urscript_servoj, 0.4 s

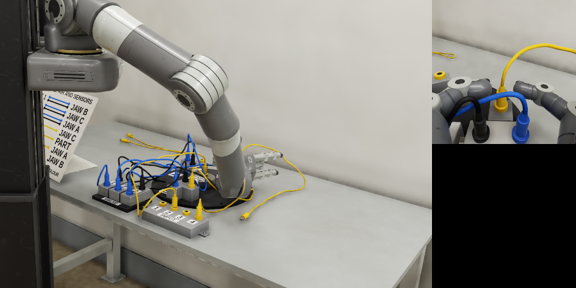R joints 42 105 38 90 37 51 -93, 537 255 97, 21 97 -10, 98 -22 -1, 26, tips 0 -28 158, 30 125 157, 0 22 160, -30 117 163. Torso joints 978. Base. Camera 249 -1306 636, 13 95 -30, 99 -11 6
servoj([0.7324, 1.8383, 0.6705, 1.5760, 0.6454, 0.8946, -1.6177])
rq_move(211)
set_thumb([0.000, -0.028, 0.158])
set_index([0.030, 0.125, 0.157])
set_middle([0.000, 0.022, 0.160])
set_ring([-0.030, 0.117, 0.163])
set_torso([0.978])
set_base([0.000, 0.000, 0.0000])

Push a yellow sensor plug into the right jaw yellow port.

servoj([0.7929, 1.6598, 0.6900, 1.7736, 0.7322, 0.7767, -1.5594])
rq_move(217)
set_thumb([0.000, -0.024, 0.158])
set_middle([0.000, 0.023, 0.159])
set_ring([-0.030, 0.121, 0.160])
set_base([0.000, 0.000, -0.0003])
